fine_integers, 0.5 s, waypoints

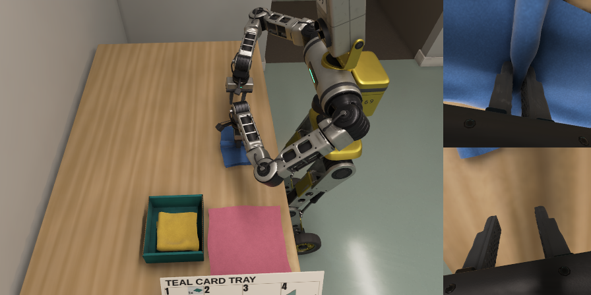R 343 -191 97, 8 -1 -100, 100 -1 8, 40. L 351 -12 18, 0 0 -100, -1 -100 0, 11. Base. Camera 484 865 1128, -4 -61 -79, -100 7 0
34294,-19119,9677,21855,21655,826,3986,35091,-1236,1804,-31384,216,-48,1082,0,0,0

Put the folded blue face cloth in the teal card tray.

34322,-19121,9660,21859,21659,820,3986,38042,959,15482,-31368,428,-146,560,-2,2,4
